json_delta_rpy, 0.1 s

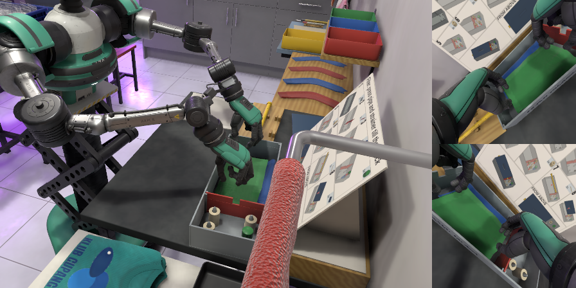R 675 -157 91, -6 -2 -100, 92 38 -6, 24, tips 15 28 124, 23 66 125, 6 67 125, -10 40 66, -22 39 60. L 640 13 93, -6 -2 -100, -100 3 6, 24, tips 15 -27 124, 23 -66 125, 6 -66 125, -10 -40 66, -21 -39 60. Base. Camera 909 -796 664, -33 75 -57, 90 43 4

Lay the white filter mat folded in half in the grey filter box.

{"right": {"position": {"x": 0.0, "y": 0.2, "z": 4.0}, "rotation": {"roll": 0.1, "pitch": -0.4, "yaw": 0.0}}, "left": {"position": {"x": 0.1, "y": -0.4, "z": 3.1}}}
